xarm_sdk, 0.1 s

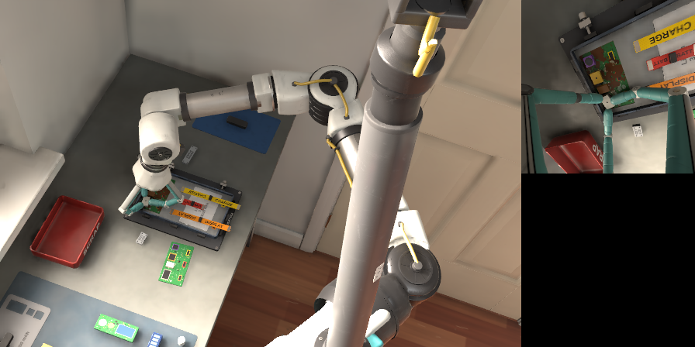R 618 -9 774, 12 9 -99, -94 33 -8, 18, tips 0 -16 167, 10 6 167, -16 9 167. Camera -29 344 2037, 37 -42 -83, -62 -77 11
arm.set_servo_cartesian([618.3, -8.6, 774.0, -175.2, 6.9, -108.7])
arm.set_gripper_position(87)
arm.move_thumb(0.0, -16.4, 166.9)
arm.move_index(9.7, 6.0, 167.1)
arm.move_middle(-15.7, 9.2, 167.3)

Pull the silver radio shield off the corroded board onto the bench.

arm.set_servo_cartesian([617.7, -8.2, 776.8, -175.2, 6.9, -108.7])
arm.set_gripper_position(14)
arm.move_thumb(0.0, -9.4, 163.9)
arm.move_index(3.7, 2.0, 163.0)
arm.move_middle(-7.7, 4.2, 163.3)
